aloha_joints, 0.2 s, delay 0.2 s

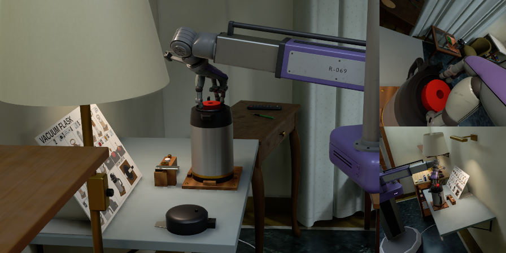R joints -61 98 154 -36 -112 106, 431 466 255, 1 -1 -100, 57 -82 2, 67, tips 15 7 122, 24 89 123, 6 90 123, -8 29 71, -17 31 63. Torso joints 706. Base. Camera -1286 804 694, 95 -15 -28, -17 -99 -4
[-1.066, 1.711, 0.154, -0.636, -1.959, 1.853, 0.72, 0.015, 0.007, 0.122, 0.024, 0.089, 0.123, 0.006, 0.090, 0.123, -0.008, 0.029, 0.071, -0.017, 0.031, 0.063, 0.706, 0.000, 0.000, 0.000]

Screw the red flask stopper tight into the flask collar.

[-1.072, 1.726, 0.114, -0.657, -1.754, 1.558, 0.68, 0.015, 0.013, 0.122, 0.023, 0.088, 0.123, 0.006, 0.086, 0.123, -0.009, 0.031, 0.076, -0.018, 0.033, 0.071, 0.706, 0.000, 0.000, 0.000]
